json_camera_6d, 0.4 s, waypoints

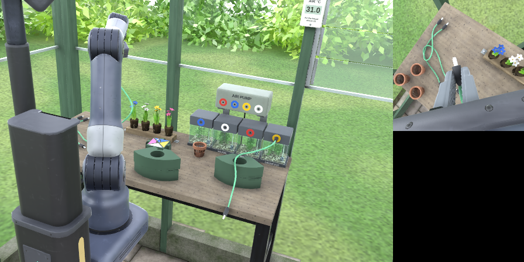R -357 -261 1537, -30 61 73, 86 -15 48, 12. Base. Camera 746, 7 -91 -41
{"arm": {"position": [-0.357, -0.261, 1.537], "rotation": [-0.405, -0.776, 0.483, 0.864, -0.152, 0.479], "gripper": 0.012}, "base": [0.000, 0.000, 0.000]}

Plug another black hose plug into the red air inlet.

{"arm": {"position": [-0.242, -0.301, 1.444], "rotation": [-0.240, -0.794, 0.559, 0.948, -0.068, 0.311], "gripper": 0.000}, "base": [0.000, 0.000, 0.000]}
